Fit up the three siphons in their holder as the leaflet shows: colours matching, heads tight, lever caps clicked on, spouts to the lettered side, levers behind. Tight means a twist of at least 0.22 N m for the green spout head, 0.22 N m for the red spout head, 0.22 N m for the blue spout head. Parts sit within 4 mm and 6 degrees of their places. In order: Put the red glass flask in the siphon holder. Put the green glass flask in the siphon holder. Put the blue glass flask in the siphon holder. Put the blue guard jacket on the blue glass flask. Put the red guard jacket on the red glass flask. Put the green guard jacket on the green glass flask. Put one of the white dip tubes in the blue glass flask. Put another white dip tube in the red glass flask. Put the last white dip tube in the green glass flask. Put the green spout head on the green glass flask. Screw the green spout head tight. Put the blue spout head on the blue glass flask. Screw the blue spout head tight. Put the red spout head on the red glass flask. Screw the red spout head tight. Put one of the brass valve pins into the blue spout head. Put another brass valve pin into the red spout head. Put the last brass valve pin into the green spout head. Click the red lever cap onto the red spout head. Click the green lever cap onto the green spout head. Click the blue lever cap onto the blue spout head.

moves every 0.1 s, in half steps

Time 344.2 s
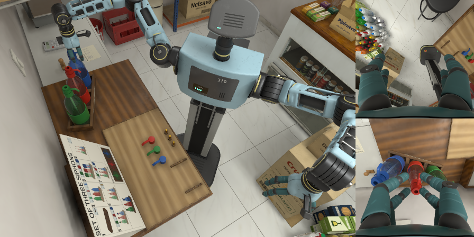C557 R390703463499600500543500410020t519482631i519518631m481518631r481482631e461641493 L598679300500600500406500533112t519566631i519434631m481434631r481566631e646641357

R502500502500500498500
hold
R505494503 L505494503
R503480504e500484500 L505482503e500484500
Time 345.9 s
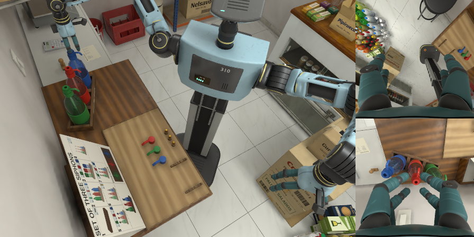C557 R390688464500600500543500410020t519481631i519518631m481518631r481482631e461627494 L598664301500600501406500533112t519566631i519434631m481434631r481566631e646626358

B464491500
B454489500
B450488500
B453489500
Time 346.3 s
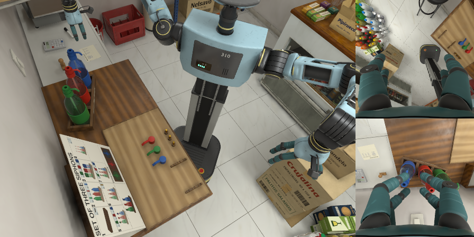C557 R393687487500600499543499410020t519481631i519518631m481518631r481482631e464627513 L601663324500600500406500533112t519566631i519434631m481434631r481566631e649626377

B463491500
B477495500
hold
hold
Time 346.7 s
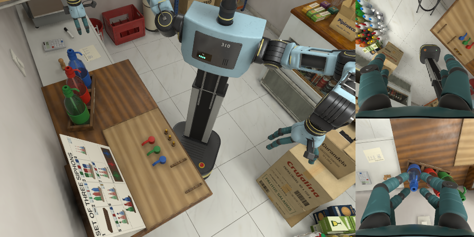C557 R394688495500600499543499410020t519481631i519518631m481518631r481482631e464626524 L601663332500600500406500533112t519566631i519434631m481434631r481566631e649626388

hold
hold
hold
hold
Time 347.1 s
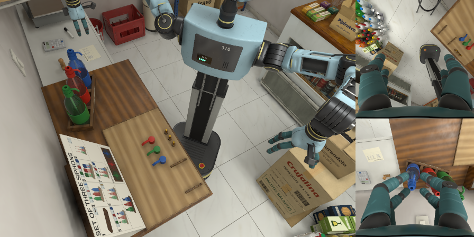C557 R394688493500600500543500410020t519481631i519518631m481518631r481482631e464627524 L602663331500600500406500533112t519566631i519434631m481434631r481566631e650626388

hold
hold
hold
hold
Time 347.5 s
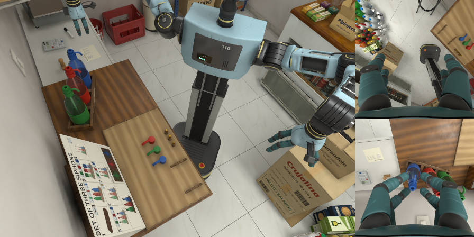C557 R394688493500600500543500410020t519481631i519518631m481518631r481482631e464627524 L601664331500600500406500533112t519566631i519434631m481434631r481566631e649626388

L502500502
hold
hold
hold
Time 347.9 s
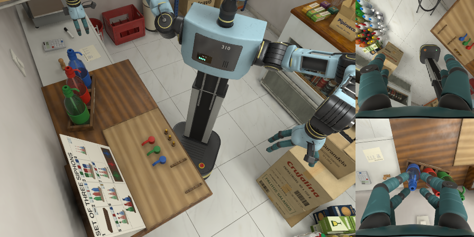C557 R394688494500600500543500410020t519481631i519518631m481518631r481482631e464627524 L601663331500600500406500533112t519566631i519434631m481434631r481566631e649626388

R501504492498498500500
R501518469491496497500e489504496
R504540431479492495500e476508489
R509566387464488491500e463514481
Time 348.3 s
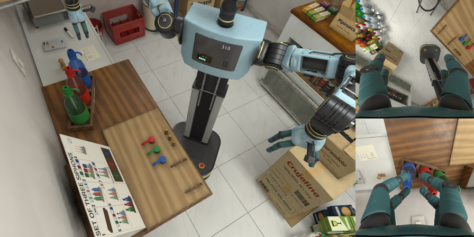C557 R394691487502600493546493411020t519481631i519518631m481518631r481482631e462627523 L601663331500600500406500533112t519566631i519434631m481434631r481566631e649626388

R519590341449486485500e447524474
R535608301436490479500e434534463
R552622268427500473500e424544453
R572630251422514467500e419558444
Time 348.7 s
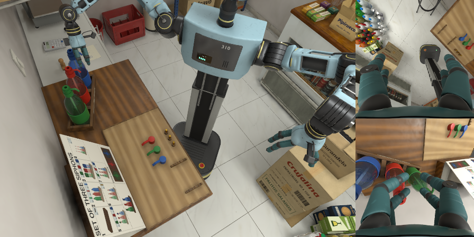C557 R399709453514591461547459422021t519481631i519518631m481518631r481482631e452632517 L601663331500600500406500533112t519566631i519434631m481434631r481566631e649626388

R590640252425534461500e415572432
R605654274438556453500e418586423
R620682314462576447500e425600418
R640710357490586445500e434618411
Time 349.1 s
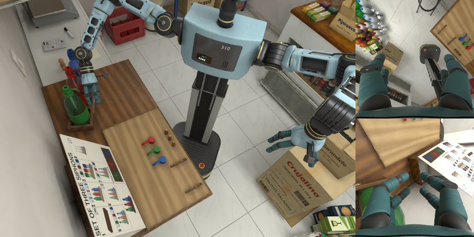C557 R416735416519568429509427433021t519481631i519518631m481518631r481482631e438645505 L601663331500600500406500533112t519566631i519434631m481434631r481566631e650626388

R666704378510572460500
R678660382523542490500
R685606387531508520500
R690564407540480536500e488596395
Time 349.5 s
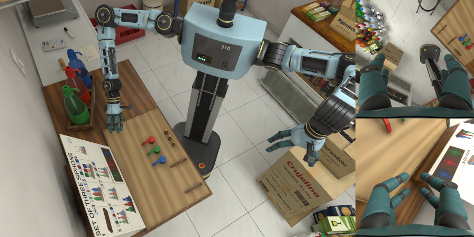C557 R442760395507574433489434426021t519481631i519518631m481518631r481482631e431664489 L601663331500600500406500533112t519566631i519434631m481434631r481566631e650626388

R697538440549458541500
R701516478557440540500
R694498511558428536500
R678482538557420532500e520552394
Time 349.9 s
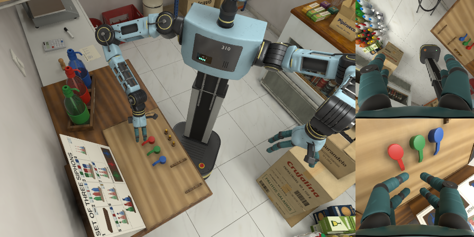C557 R473763391505591459528460413021t519481631i519518631m481519631r481482631e431677472 L602664331500600500406500533112t519566631i519434631m481434631r481566631e650626388

R656470555555416528500e526544401
R629462565550416525500e527534411
R601458566545422519500e527524421
R576460559537432517500e524518434
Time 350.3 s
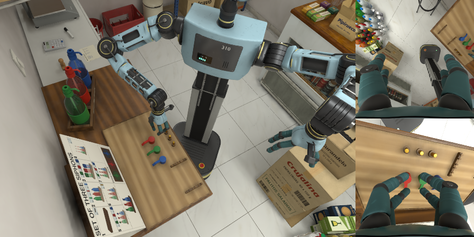C557 R494758402504599488568489428021t519481631i519518631m481519631r481482631e435683458 L602664331500600500406500533112t519566631i519434631m481434631r481566631e650626388

R552466549528448514500
R532476536520464509500
R515486522513480504500
hold
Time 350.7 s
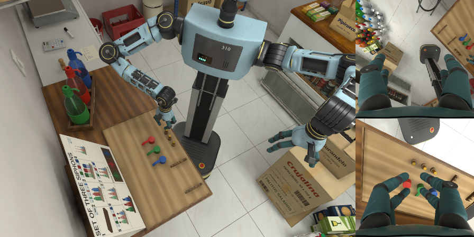C557 R499754407500600500582500443021t519481631i519518631m481519631r481482631e437684451 L602664331500600500406500533112t519566631i519434631m481434631r481566631e650626388

hold
hold
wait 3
R496500503
hold
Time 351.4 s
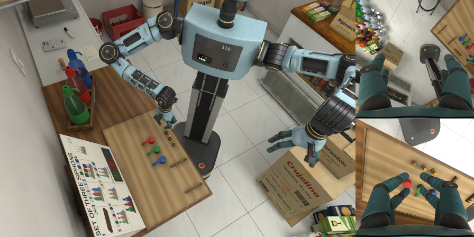C557 R499754408500600500582500443021t519481631i519518631m481519631r481482631e438684451 L602664331500600500406500533112t519566631i519434631m481434631r481566631e650626388

hold
hold
R500504502
R500530502
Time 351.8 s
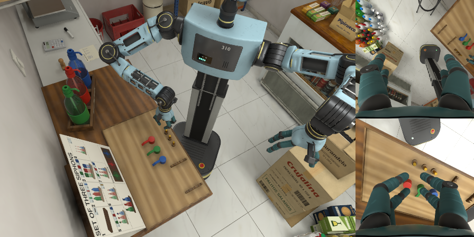C557 R499755408500600500582500443021t519481631i519518631m481519631r481482631e437684451 L602664331500600500406500533112t519566631i519434631m481434631r481566631e650626388

R500564502
R498596502
R498614502498498500500
R498606502
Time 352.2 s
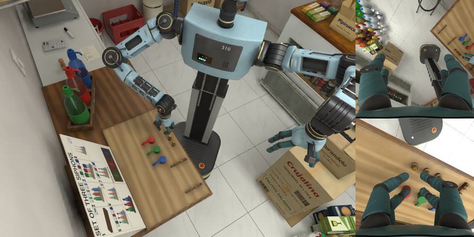C557 R499770407500600501582500443021t519481631i519518631m481519631r481482631e440689450 L602664331500600500406500533112t519566631i519434631m481434631r481566631e650626388

R499584504t500505500i500496500m500495500r500504500
R499552504498500500500
R501528504t500505500i500496500m500495500r500504500
Rt500505500i500496500m500495500r500504500
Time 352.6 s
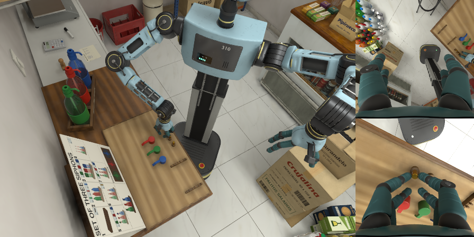C557 R499779407500600500582500443012t519487631i519514631m481514631r481486631e443693450 L602664331500600500406500533112t519566631i519434631m481434631r481566631e650626388

Rt500505500i500496500m500495500r500504500
Rt500503500i500496500m500495500r500504500
Rt500499500i500501500m500495500r500504500
Rm500495500r500504500
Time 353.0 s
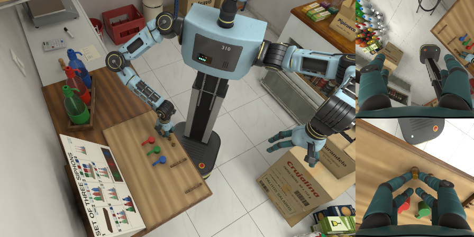C557 R499779408500600500582500443009t519488632i519514631m481509631r481490631e443694450 L602664331500600500406500533112t519566631i519434631m481434631r481566631e650626388

Rm500495500r500504501
Rr500504501
Rt500503499i500497499m500497499r500502499
Rt500507498i500490497m500491496r500508496
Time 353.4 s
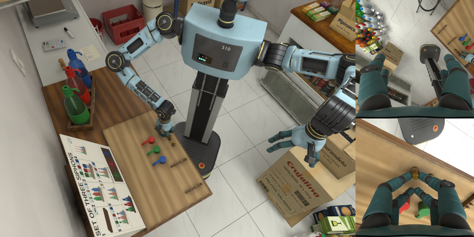C557 R499779407500600500582500443010t519488631i519514631m481506632r481492632e443694450 L602664331500600500406500533112t519566631i519434631m481434631r481566631e650626388

Rt500511496i500485494m500485492r500514492
Rt500511495i500483493m500484491r500516492
Rt500511495m500484491
R498488500
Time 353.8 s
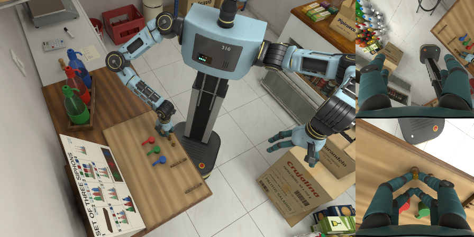C557 R499779407500600500582500443006t519490631i519513631m481504631r481493631e443694450 L602664331500600500406500533112t519566631i519434631m481434631r481566631e650626388

R494472499t500510496
R473456494
R439450487
R407446484
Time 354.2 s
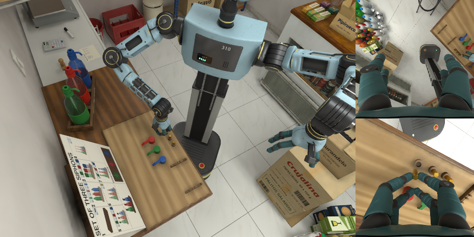C557 R493772406500600500582500443007t519490631i519513631m481504631r481493631e440690452 L602664331500600500406500533112t519566631i519434631m481434631r481566631e650626388

R387440489
R377434500
R376426511
R378424520
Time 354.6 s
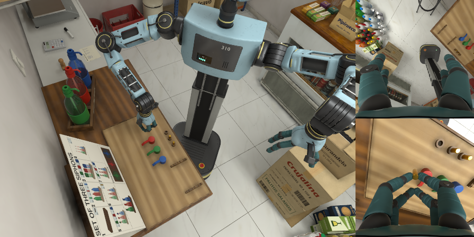C557 R473762406500600500582499443006t519490631i519513631m481504631r481493631e433680462 L602664331500600500406500533112t519566631i519434631m481434631r481566631e650626388

R381420526
R384420534
R386418537
R387418543
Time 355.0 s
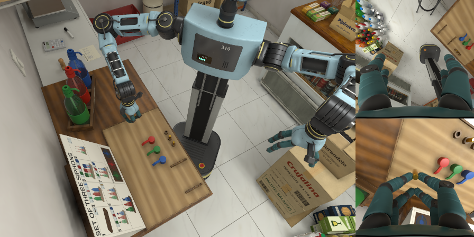C557 R454748411500600499582499443006t519490631i519513631m481504631r481493631e429668477 L602664331500600500406500533112t519566631i519434631m481434631r481566631e650626388

R387418545
R390420551
R391420553
R391420557
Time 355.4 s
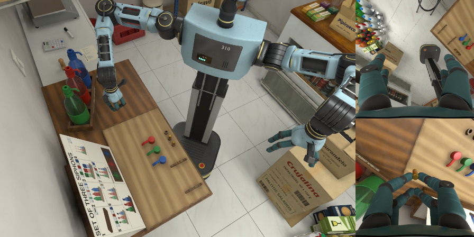C557 R436735418500600499582499443006t519490631i519513631m481504631r481493631e431659491 L601663331500600500406500533112t519566631i519434631m481434631r481566631e650626388

R392422561
R394422562e523472559
R395424566e522484549
R395426568e523488547
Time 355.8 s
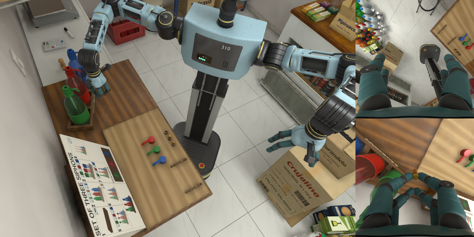C557 R418723428500600499582499443006t519490631i519513631m481504631r481493631e435654501 L601663331500600500406500533112t519566631i519434631m481434631r481566631e650626388

R396428572
R396432576
R399432578
R399436584
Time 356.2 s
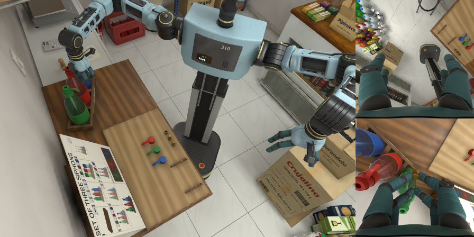C557 R401712440501600499582499443006t519490631i519513631m481504631r481493631e438652507 L601663331500600500406500533112t519566631i519434631m481434631r481566631e650626388

R400440588
R401446592
R403452597
R406460601
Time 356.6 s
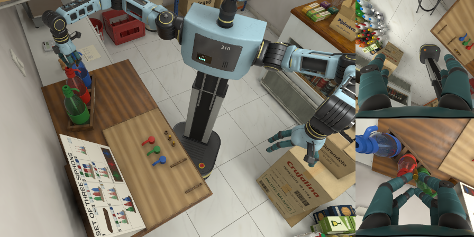C557 R385703455501600499582499443006t519490631i519513631m481504631r481493631e440651509 L601663331500600500406500533112t519566631i519434631m481434631r481566631e650626388

R411470606
R419480607
R430492602
R446500587
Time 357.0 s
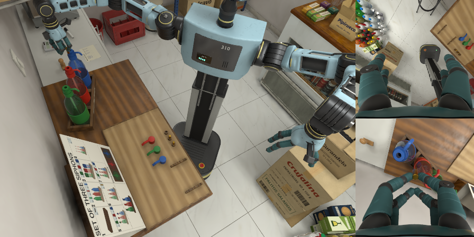C557 R372700472501600499583498444006t519490631i519513631m481504631r481493631e439650508 L601663331500600500406500533112t519566631i519434631m481434631r481566631e650626388

R462506568
R477506548
hold
R496500513
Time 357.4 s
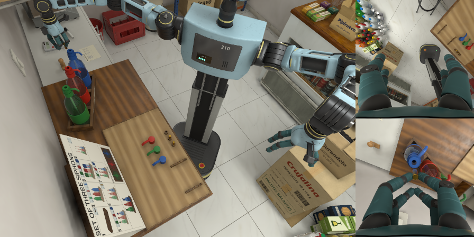C557 R367701479500600499582499443006t519490631i519513631m481504631r481493631e439651508 L601663331500600500406500533112t519566631i519434631m481434631r481566631e649626388

hold
R502498502
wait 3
R504498501
R506496501
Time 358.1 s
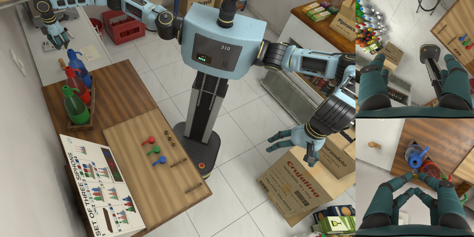C557 R367701480500600500582500443006t519490631i519513631m481504631r481493631e439651508 L601663331500600500406500533112t519566631i519434631m481434631r481566631e649626388

hold
hold
R504498501
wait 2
R507508509502500498500
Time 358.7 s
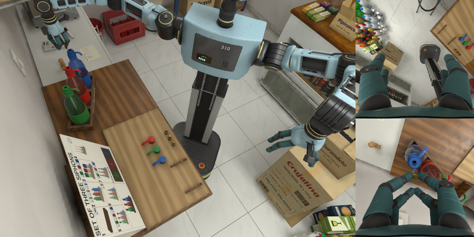C557 R368701480500600500582500443006t519490631i519513631m481504631r481493631e439650508 L601663331500600500406500533112t519566631i519434631m481434631r481566631e649626388

R510520515503500495500
R511526519503500495500
R511528517501500496500
R508524511
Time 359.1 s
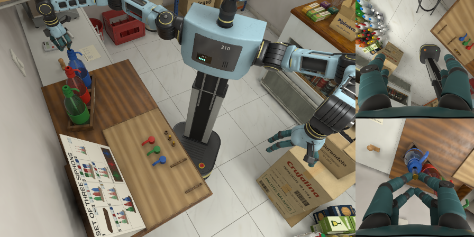C557 R369705482503600501582498443006t519490631i519513631m481504631r481493631e439651508 L601663331500600500406500533112t519566631i519434631m481434631r481566631e649626388

R505522505
hold
hold
hold
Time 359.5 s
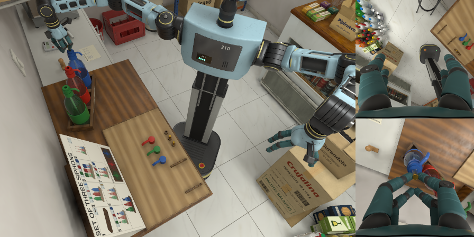C557 R369708482503600501582498443006t519490631i519513631m481504631r481493631e439651509 L601663331500600500406500533112t519566631i519434631m481434631r481566631e649626388

hold
R504506501
R504514501
R504520501
R502520502t500509496i500483492
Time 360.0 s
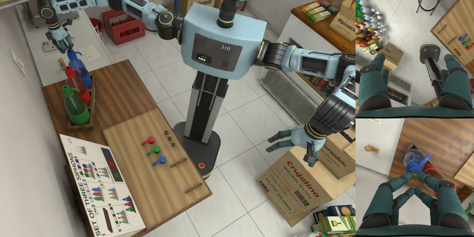C557 R369710482503600501582498443006t519490631i519513631m481504631r481493631e439651509 L601663331500600500406500533112t519566631i519434631m481434631r481566631e649626388

R502514502
Rt500507497i500487494m500488494r500512494
Rt500502499i500496498m500496498r500504498
Rt500499500i500501500m500501500r500499500
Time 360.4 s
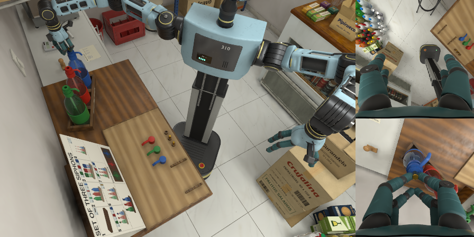C557 R369711482503600501582498443007t519490631i519513631m481505631r481493631e439651508 L601663331500600500406500533112t519566631i519434631m481434631r481566631e649626388

R502500502t500497500i500503500m500503500r500497500
Rt500495500i500505500m500505500r500495500
Rt500491501i500508500m500511500r500491500
Rt500491501i500505500
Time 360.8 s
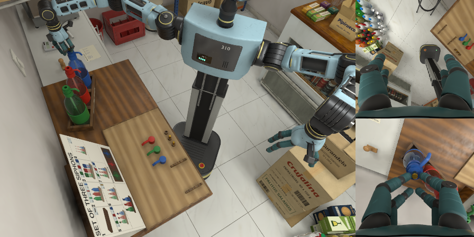C557 R369712482503600501582498443018t518485631i519518631m481510631r481488631e439651508 L601663331500600500406500533112t519566631i519434631m481434631r481566631e649626388

Rt500497500i500499500
Ri500497500m500504500r500497500
R505484495t500501500i500498500r500498500
R508460485502500502500e500502500
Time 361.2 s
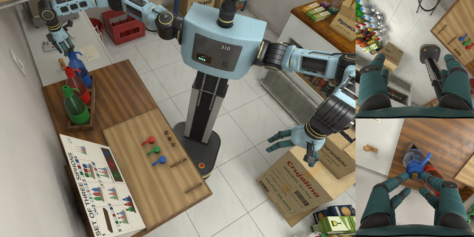C557 R369711482503600501582498443021t518481631i519518631m481518631r481482631e439651508 L601663331500600500406500533112t519566631i519434631m481434631r481566631e649626388

R516448457503500504500m500501500
R530452421
R547472396
R565492383
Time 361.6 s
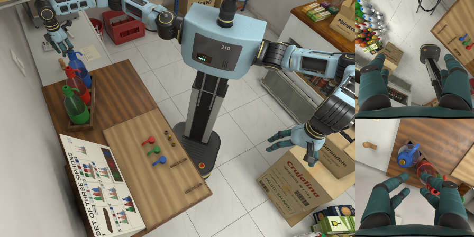C557 R373704472501600502582500443021t518481631i519518631m481518631r481482631e439651508 L601663331500600500406500533112t519566631i519434631m481434631r481566631e649626388

R580512385
R591526391
R598536398
R603542406
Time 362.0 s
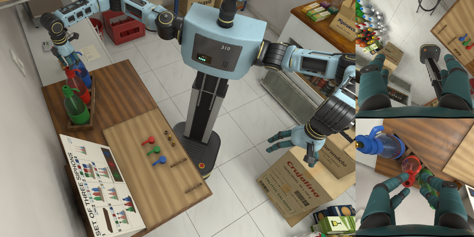C557 R386708453501600503582501443021t518481631i519518631m481519631r481482631e438651507 L601664331500600500406500533112t519566631i519434631m481434631r481566631e650626388

R606548409
R608552413498500498500
R609556419
R612558422
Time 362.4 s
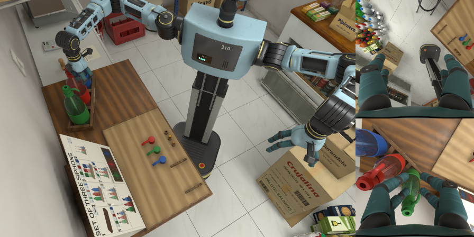C557 R402716439500600503582501443021t518481631i519518631m481519631r481482631e437652505 L601663331500600500406500533112t519566631i519434631m481434631r481566631e650626388

R614560426
R615562430496500499500
R615564432
R615564434
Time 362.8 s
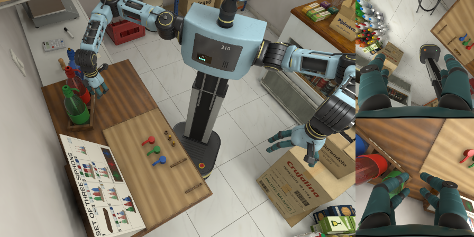C557 R420726426500600502582501443021t518481631i519518631m481519631r481482631e434654499 L601663331500600500406500533112t519566631i519434631m481434631r481566631e650626388

R618564438
R618564440
R619564444
R621564445
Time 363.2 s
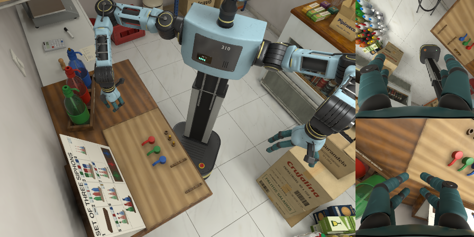C557 R439736416501600502582501443021t518481631i519518631m481519631r481482631e430660488 L601664331500600500406500533112t519566631i519434631m481434631r481566631e650626388

R622564449498500500500e489546415
R622564453
R623562455
R625562459
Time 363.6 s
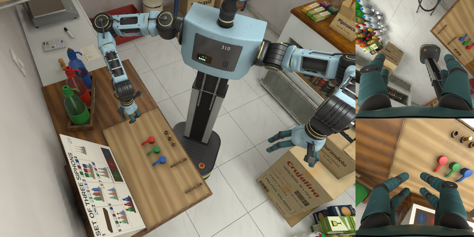C557 R458747408500600502582501443021t518481631i519518631m481519631r481482631e429668474 L601663331500600500406500533112t519566631i519434631m481434631r481566631e650626388

R628560463
R628558466
R629556472496500501500
R630556476
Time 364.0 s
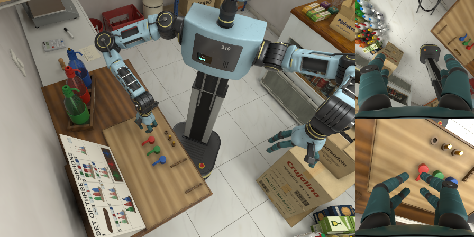C557 R479757401500600501582501443021t518481631i519518631m481519631r481482631e434679458 L602664331500600500406500533112t519566631i519434631m481434631r481566631e650626388

R627550483e552558415
R616542491
R598532495
R575522499
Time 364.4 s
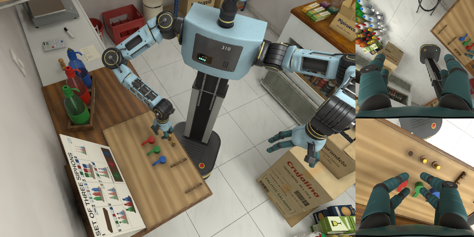C557 R498765399499600500582501443021t518481631i519518631m481519631r481482631e442688445 L602664331500600500406500533112t519566631i519434631m481434631r481566631e650626388

R551514502
hold
hold
hold
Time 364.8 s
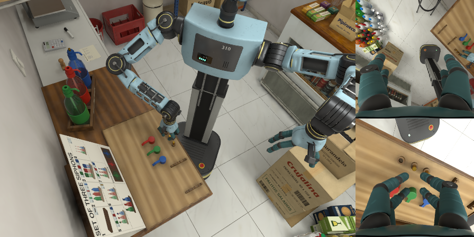C557 R505767398499600500582501443021t518481631i519518631m481519631r481482631e445691442 L602664331500600500406500533112t519566631i519434631m481434631r481566631e650626388

R500500502
hold
R500504502
R498526502
R498550502
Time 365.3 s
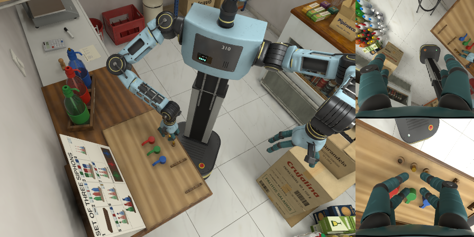C557 R505769398500600500582500443021t518481631i519518631m481519631r481482631e446691442 L602664331500600500406500533112t519566631i519434631m481434631r481566631e650626388

R496564503
R498562502t500505500i500496500m500495500r500505500
R498544502
Rt500505500i500496500m500495500r500505500
